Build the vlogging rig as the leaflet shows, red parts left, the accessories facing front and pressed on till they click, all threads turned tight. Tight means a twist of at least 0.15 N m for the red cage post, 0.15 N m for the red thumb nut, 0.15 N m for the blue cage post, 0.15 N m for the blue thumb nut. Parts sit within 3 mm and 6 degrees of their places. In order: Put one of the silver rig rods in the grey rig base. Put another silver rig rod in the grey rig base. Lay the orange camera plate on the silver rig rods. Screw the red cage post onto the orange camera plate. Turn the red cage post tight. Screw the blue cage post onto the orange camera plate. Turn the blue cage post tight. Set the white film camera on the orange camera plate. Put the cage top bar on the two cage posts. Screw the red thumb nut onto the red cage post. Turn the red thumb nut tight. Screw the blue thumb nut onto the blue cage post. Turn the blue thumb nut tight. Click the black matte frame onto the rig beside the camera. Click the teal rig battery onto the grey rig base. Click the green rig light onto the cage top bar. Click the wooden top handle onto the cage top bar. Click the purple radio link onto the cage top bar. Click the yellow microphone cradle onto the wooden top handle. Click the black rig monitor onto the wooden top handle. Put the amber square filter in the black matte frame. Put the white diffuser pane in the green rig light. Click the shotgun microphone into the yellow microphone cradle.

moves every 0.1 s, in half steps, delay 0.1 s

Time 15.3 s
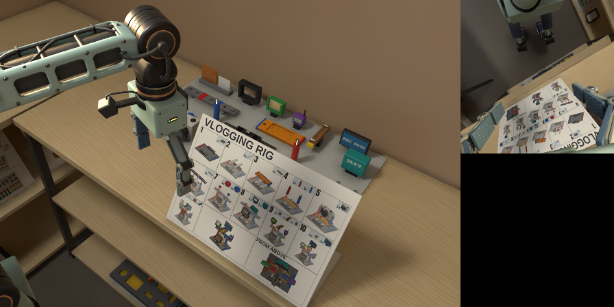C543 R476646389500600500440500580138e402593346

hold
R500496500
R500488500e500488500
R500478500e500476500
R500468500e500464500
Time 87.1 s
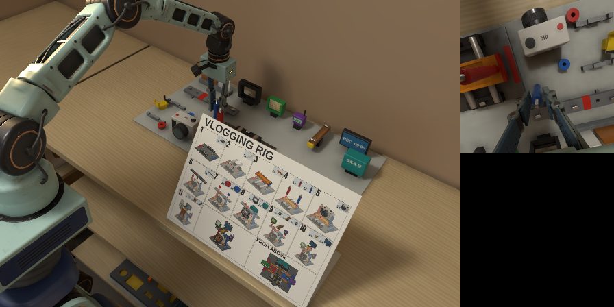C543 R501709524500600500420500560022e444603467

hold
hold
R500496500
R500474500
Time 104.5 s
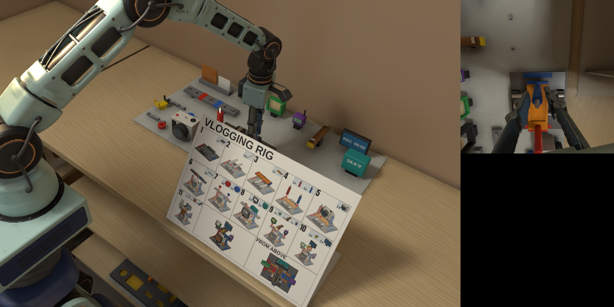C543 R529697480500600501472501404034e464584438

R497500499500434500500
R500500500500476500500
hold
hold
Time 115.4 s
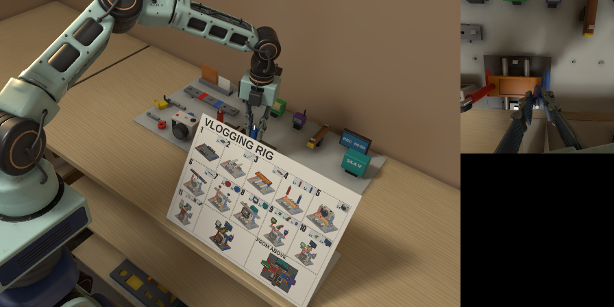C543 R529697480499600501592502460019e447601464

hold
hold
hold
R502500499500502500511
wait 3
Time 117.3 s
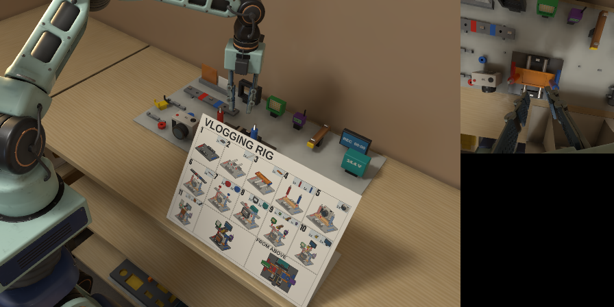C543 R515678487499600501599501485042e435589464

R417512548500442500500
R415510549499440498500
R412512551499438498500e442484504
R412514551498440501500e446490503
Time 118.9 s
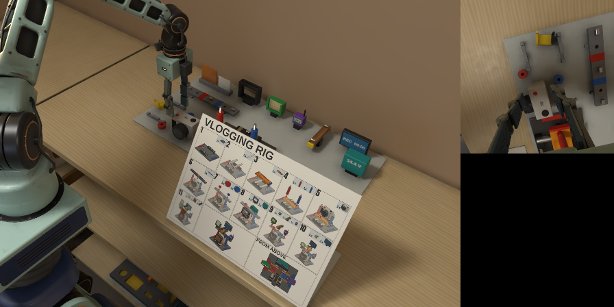C543 R470701513500600500557501582058e409587469

R498538501
R499552503
R501558502e503534517
R502548499502500499500
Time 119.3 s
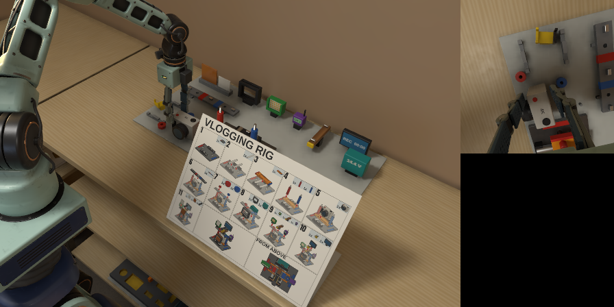C543 R470710514499600499557501582058e410591471

R500534500
R500518500
R500508500
hold
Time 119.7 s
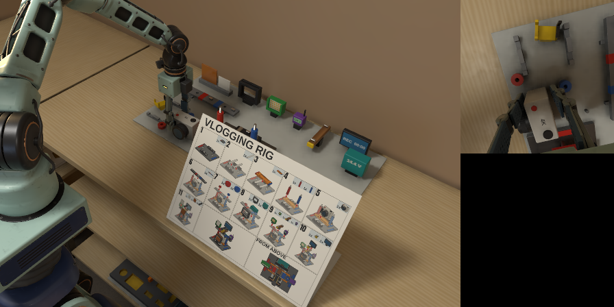C543 R470716514500600500557500582058e411595473

hold
R500498500500500500460
R500500500500500500460
R500500500500500500460
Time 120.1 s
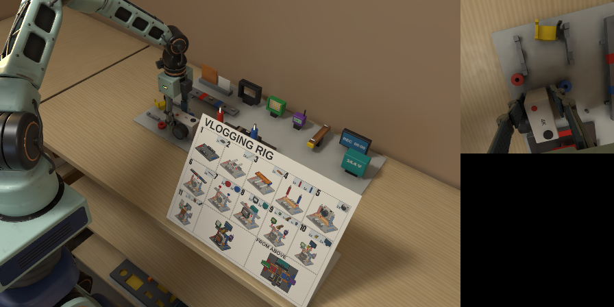C543 R470716514500600500557500582053e411595473

R500500500500500500460
R500500500500500500490
R500500500500500500490
R500496500500500500490
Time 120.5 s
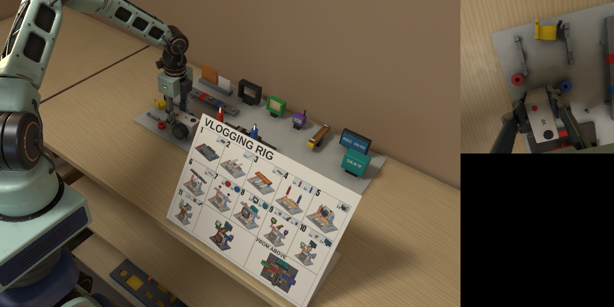C543 R470716514500600500557500582043e411595473

R500472500
R500442500
R500420500
R500412500
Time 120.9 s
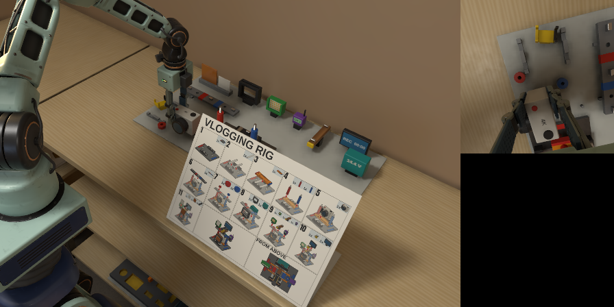C543 R470709514500600501557500582043e411592471

R502410499
R502410499
R503410498e487468478
R510410494
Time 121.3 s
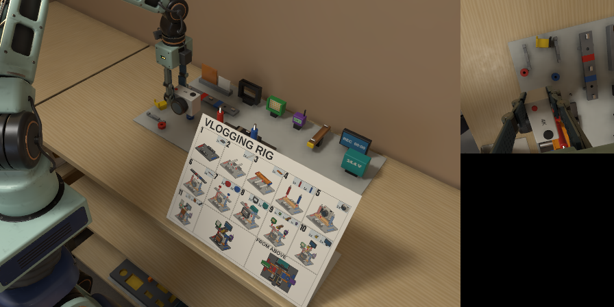C543 R470689513500600501557500582043e408582465

R527414487
R547420477
R568438465500502500500
R582456459
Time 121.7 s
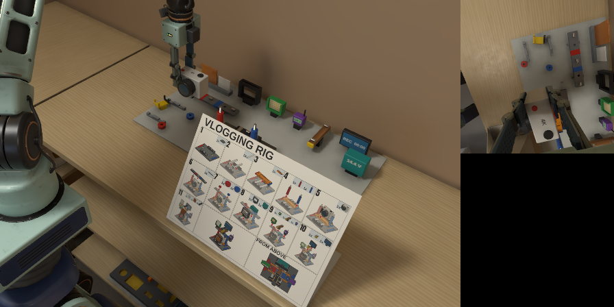C543 R477672510500600500557500582043e409575460

R590464457500502500500
R590466457499504498500
R589472455e555512498
R581488457499502498500e552518502
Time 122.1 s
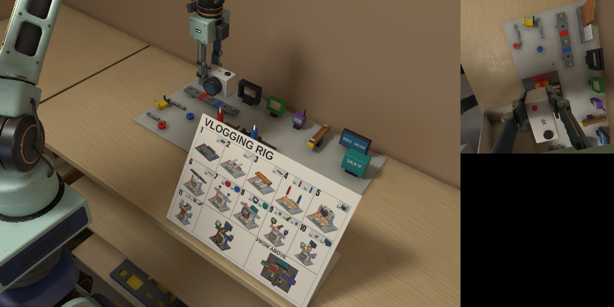C543 R497664500500600500559500581043e421574458

R561528469
R540564481499502498500
R518584492
R506584499
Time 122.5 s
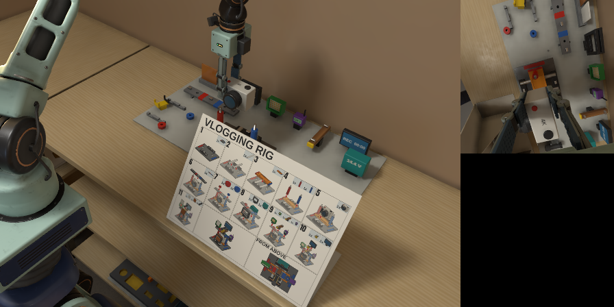C543 R509673494500600500560500580043e431579459

R500584500
R500582500
R500572500
R499554498e505528516
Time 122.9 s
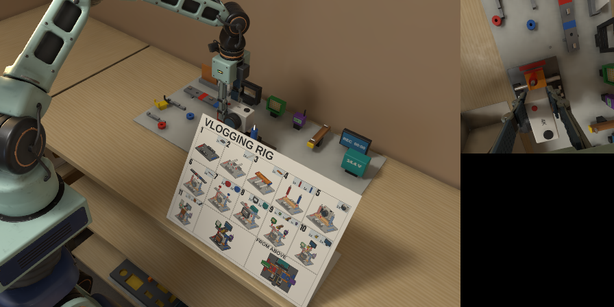C543 R510691494500600500560500580043e434587463

R497528499
hold
hold
hold
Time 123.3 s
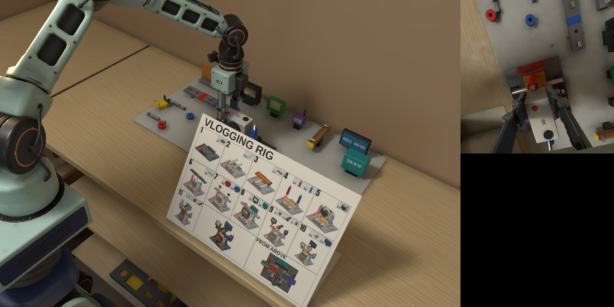C543 R509697494500600500560500580043e435591465

R500516500
R500534500499500498500
R500536500
R498524501
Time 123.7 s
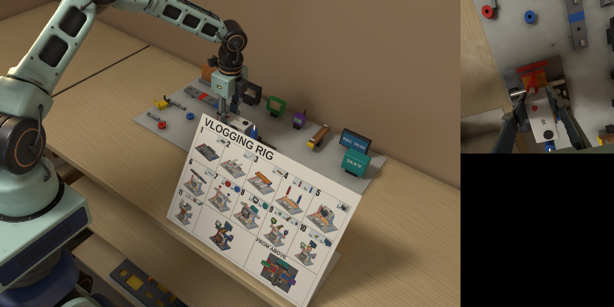C543 R509702494500600500560500580043e436592466

R500514500
R500510500
R500506500
R500504500
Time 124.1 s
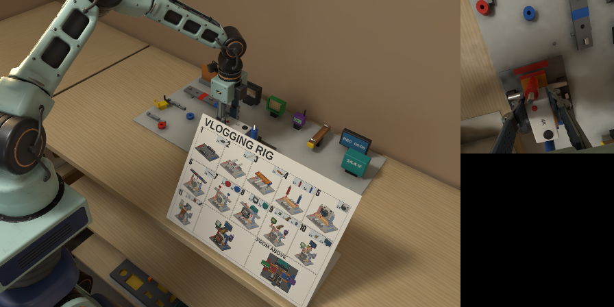C543 R509706495500600500560500580043e437595466

R500502500
hold
hold
R500500500500500500510
hold
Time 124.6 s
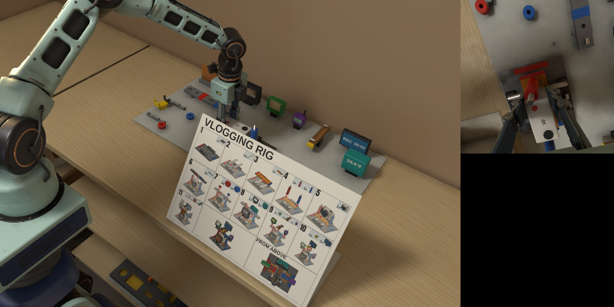C543 R509706494500600500560500580043e437595467

hold
hold
R500486500
R500458500
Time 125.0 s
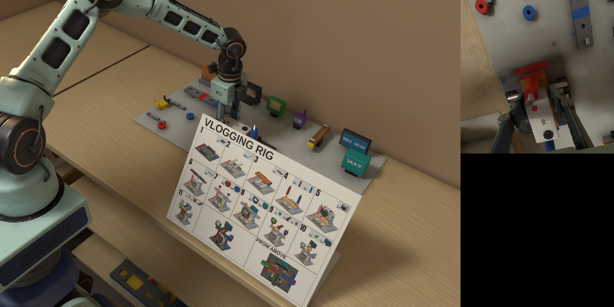C543 R509706494500600500560500580053e437595467

R500430500
R497418499
R494414510500500500500e479466487
R494416525502500499500e479474492
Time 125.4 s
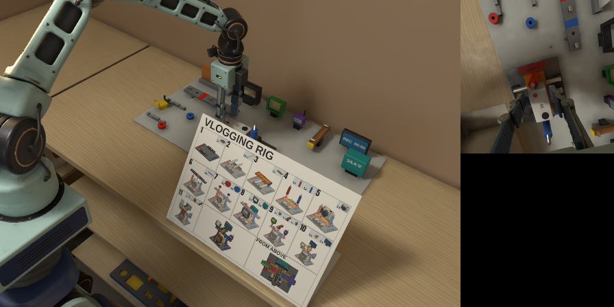C543 R509691495501600500560499580053e434588464

R488436551502500499496
R480470577502500499500
R477504595503500498500
R475530600503500498500
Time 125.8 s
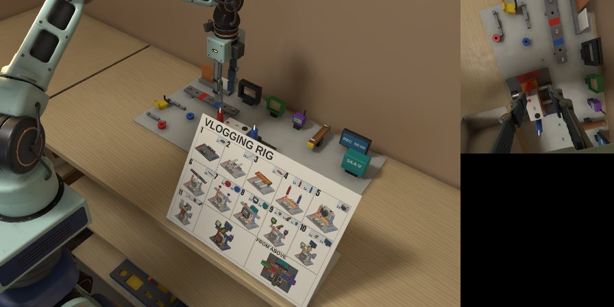C543 R506680508502600502560497580049e431586464

R476542597505500497500
R477546599505500497500
R478548596507500496500
R478552594
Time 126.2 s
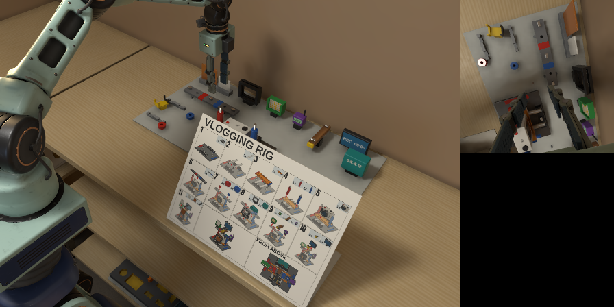C543 R500688529504600504560494580049e432598470

R479558584505500497500
R484570572505500497500
R490572554
R496566533504500500500
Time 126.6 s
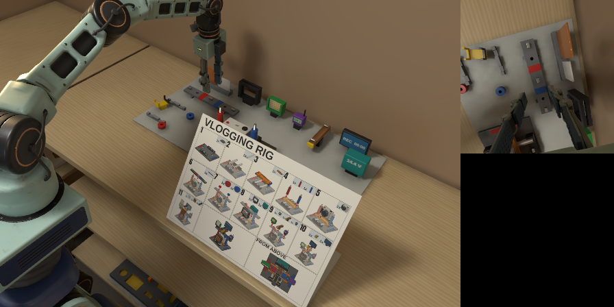C543 R496702546506600506560491579049e436615474

R499546514
R500522504
R501506502
R501500502502500499500
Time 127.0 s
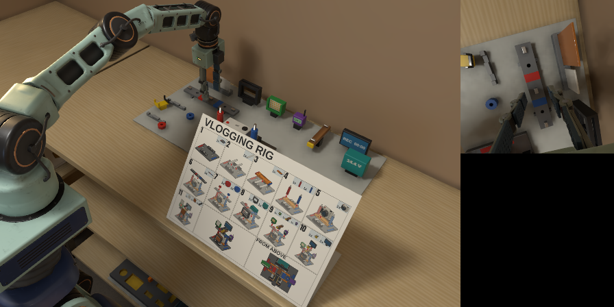C543 R495710549506600508560490579049e439625474

hold
hold
R499516498
R499534498
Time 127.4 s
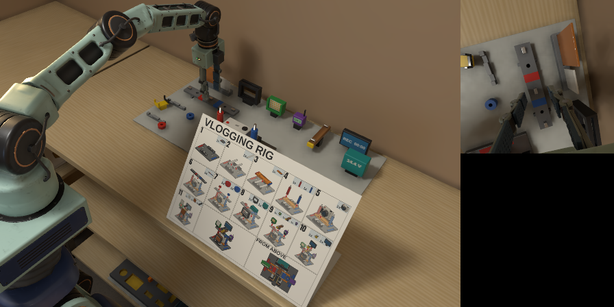C543 R496710549507599508560489579049e439624474

R500538500
R503528501
R501518502
R501508502
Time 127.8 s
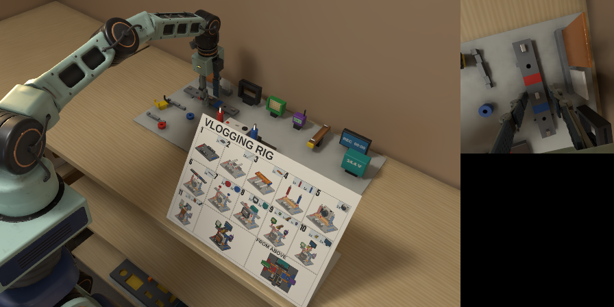C543 R495717549506599508560490579049e440628475

hold
hold
R500500500500498500460
R500500500500498500460
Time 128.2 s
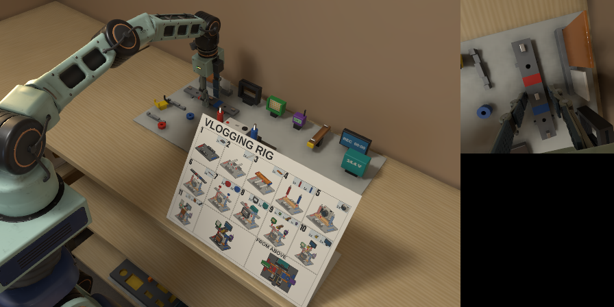C543 R496718549507599508560490579049e440629474

R500500500500500500460
R500500500500500500461
hold
hold
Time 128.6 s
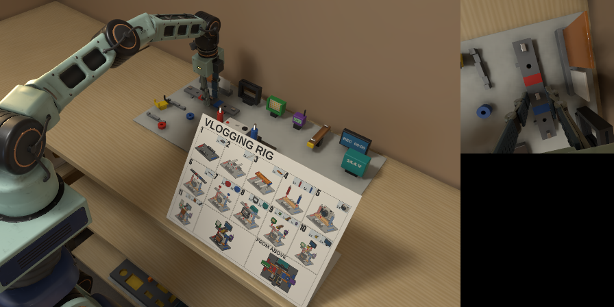C543 R496718549506599508560490580036e440629474

R500494500
R500470500
R501440497
R502416492e482446501
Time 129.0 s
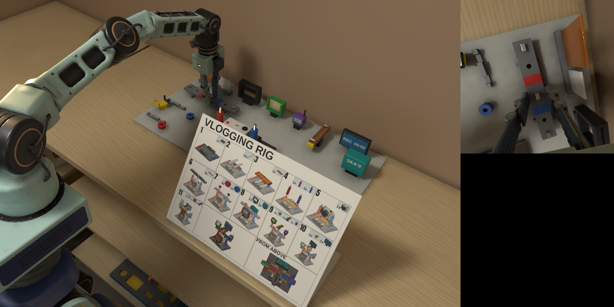C543 R496714549506599508560490580035e440628474

R504408484
R508410470
R514416452
R520428435
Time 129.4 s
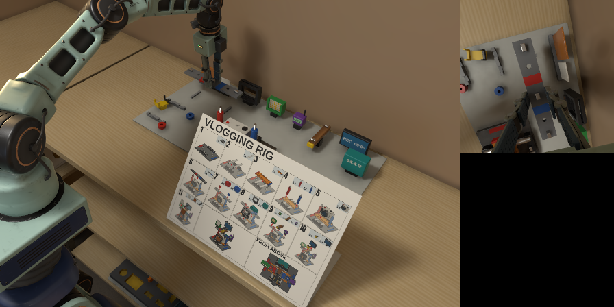C543 R497695544507599509560489580035e435613474

R527442419
R531460406
R534472399e488440475
R534480399e495452475
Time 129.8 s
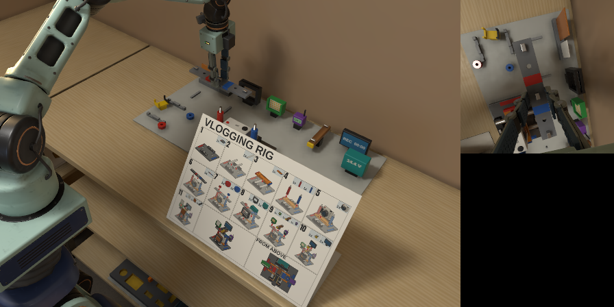C543 R503684526506599509559489580035e431595469

R532482405e501456474
R527486419
R521488437
R518490443
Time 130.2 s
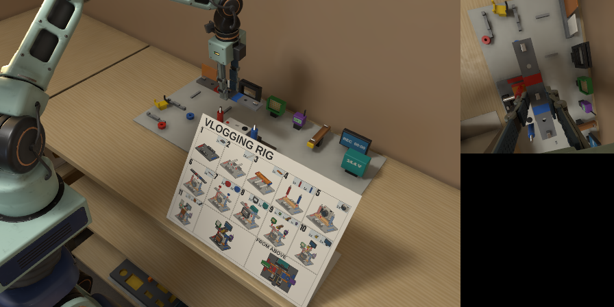C543 R510681507506599509559489580035e431585463

R518490448
R519492445
R516496449
R515502454
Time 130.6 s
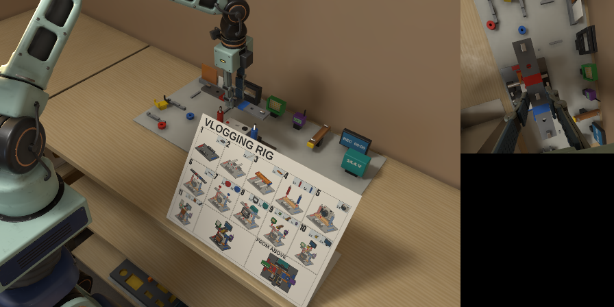C543 R514679495506599509560489580035e432580459

R512508465
R507508480
R500502493
hold
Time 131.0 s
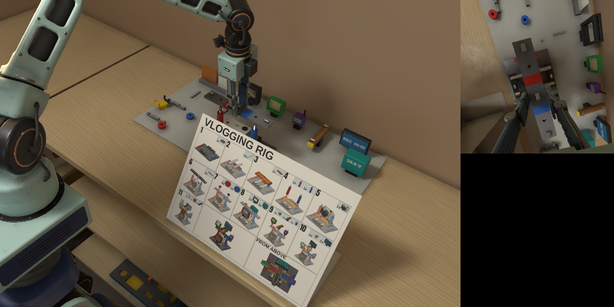C543 R516680489506599509560489580035e434578457

hold
R500508500
R500518500499500498500
R499518498
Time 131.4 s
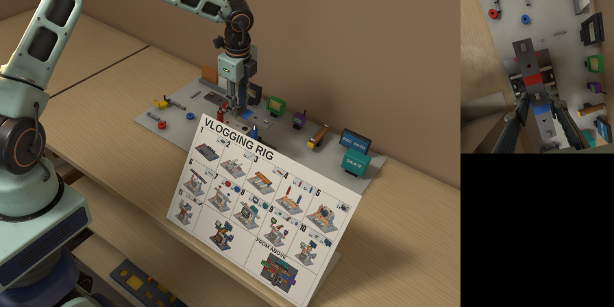C543 R516682489506599508560490580035e434579457

R500514500
R500512500
R500512500
R500510500
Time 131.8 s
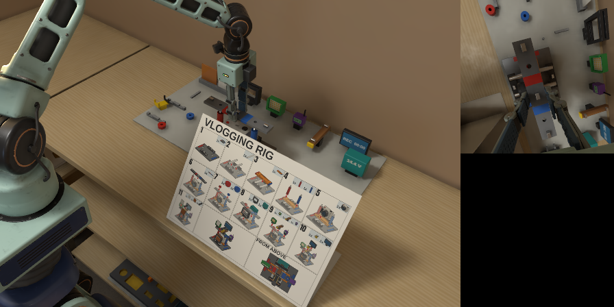C543 R516685489507599508559489580035e434580458

R500510500
hold
hold
hold
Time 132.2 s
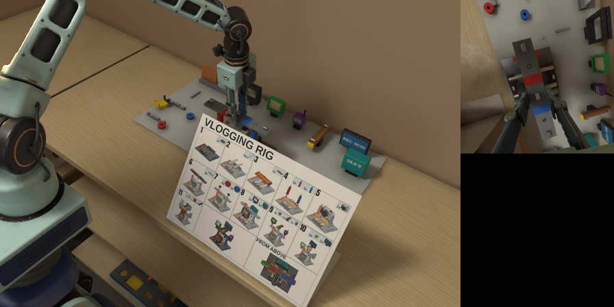C543 R516687489507599508559489580035e435581458

R500508500
R500518500e500510507
R500516500e500510507
R500508500500500500510e499504503
R500502500502500499509
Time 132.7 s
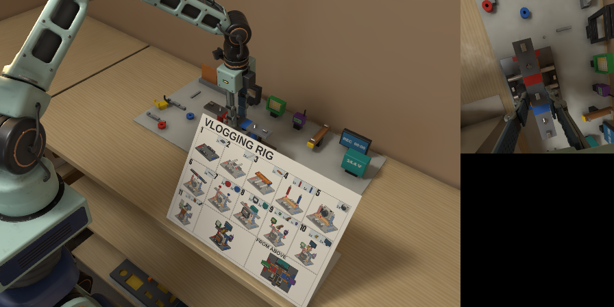C543 R516690489507599508559489580035e435582460

hold
hold
R500494500
R498474501500498500500
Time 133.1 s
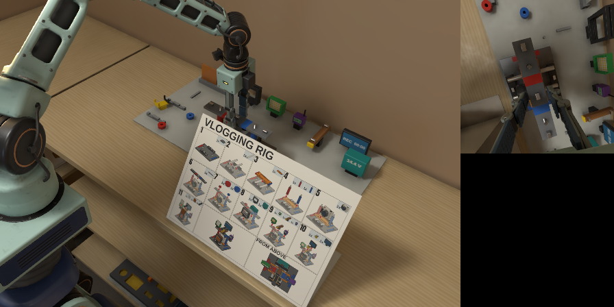C543 R516690489507599509559489580045e435582459

R492454502498494501500
R472458512496474500500
R450478522495454499500
R439494526494444497500
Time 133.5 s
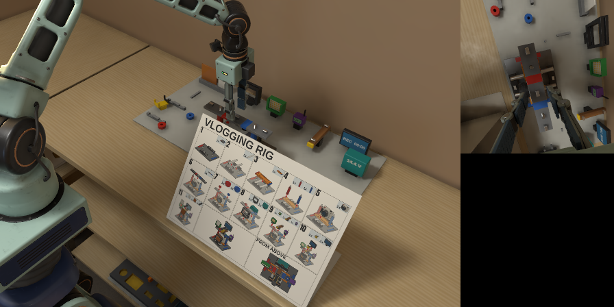C543 R513683490507599508552490585045e433578457

R439498526494442497496
R438500525493442500500e468486498
R434502527493440500500
R427504533493432500500
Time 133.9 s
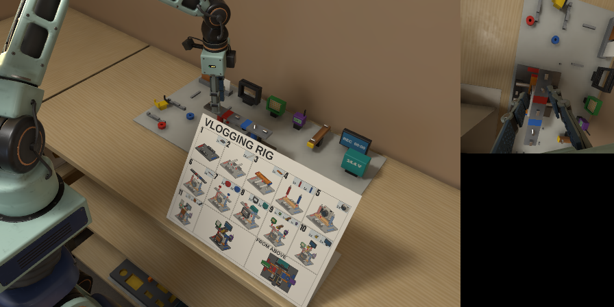C543 R500682495506600506512493599045e425573456

R414506536493422500500
R408506540493414500500
R403508540492410502500
R407520538492414502500
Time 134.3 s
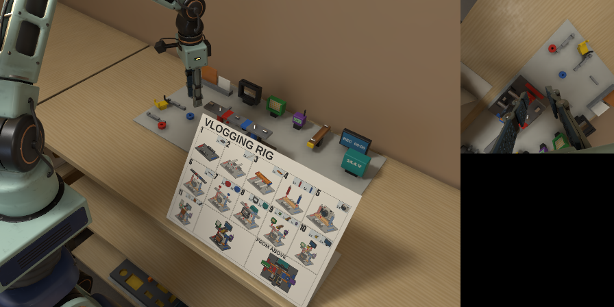C543 R482683503504600504454498589041e419569454

R414536536495420503500
R429556530497434502500e489520520
R444574523497448502500
R462586518498464501500
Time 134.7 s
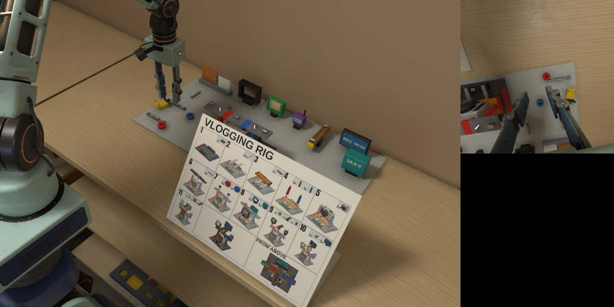C543 R463690510501600501412501548041e415570455

R478586510499478503500
R489576504501490502500
R495560503500496500500
R498532501
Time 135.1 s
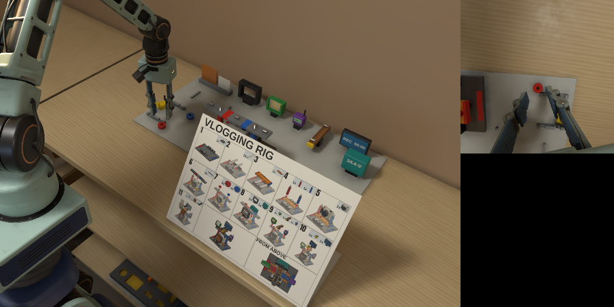C543 R457709513500600499405500530041e417579463

R500510500
hold
hold
R501520502
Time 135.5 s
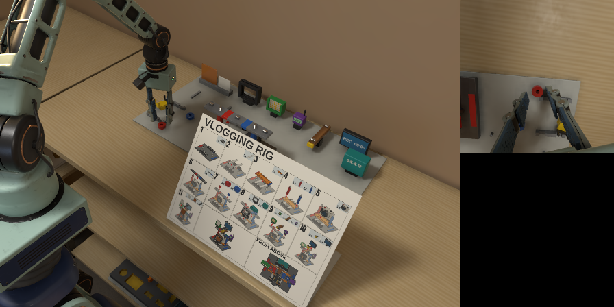C543 R457713513500600499404500529041e418582464

R503538501
R502530499
R499510498503500501460
hold
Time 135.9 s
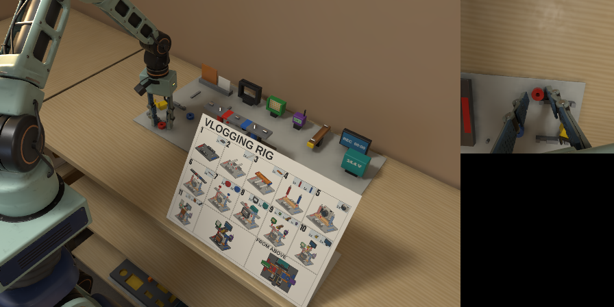C543 R457718513500600499404500529041e419585466

R500500500500500500500
hold
hold
hold
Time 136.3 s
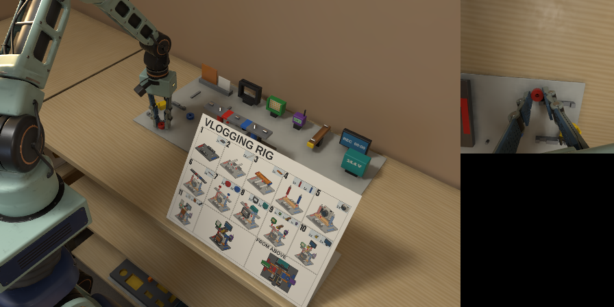C543 R457718513500600500404500530026e419585466

R501496502
R503474501
R503446498500494500500
R514428492500478500500e496458473
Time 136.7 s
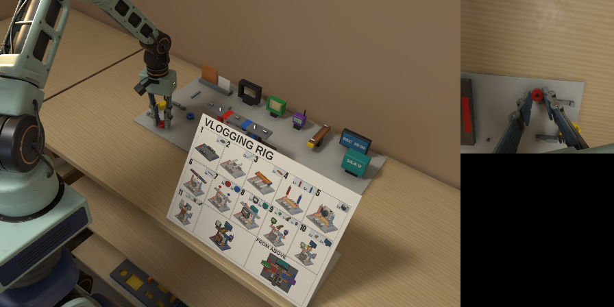C543 R457716513500600500404500529025e419583465

R529422490500460500500
R546426484498438501500
R558438480498422501500
R565446481498412501500
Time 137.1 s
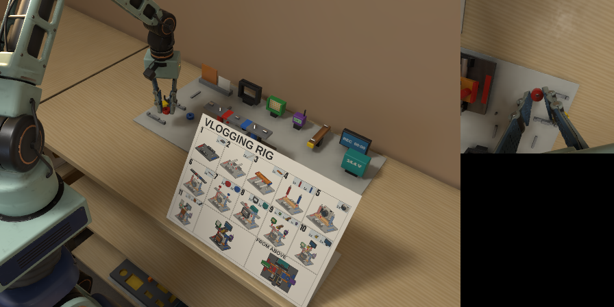C543 R463700511500600500400500500025e422574458

R567452480500408500500
R566456478500408500500
R566456478500408500500e544490468
R564460479500410500500
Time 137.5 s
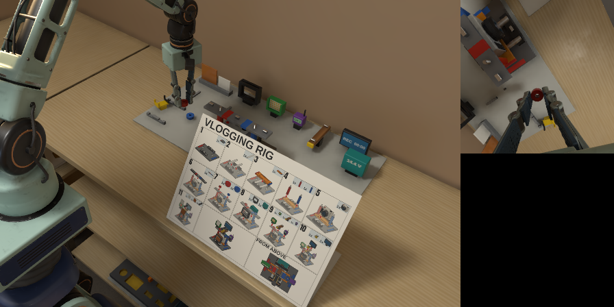C543 R478689506500600500423500437025e433569449

R565460481499412498500
R561464481500420500500
R554472482500426500500
R553478483500428500500
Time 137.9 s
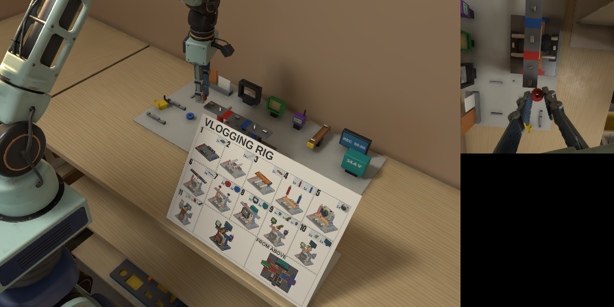C543 R492680502500600500477500403025e442569442

R549488485500432500500
R537508488500448500500
R525524492500464500500
R512520497500482500500
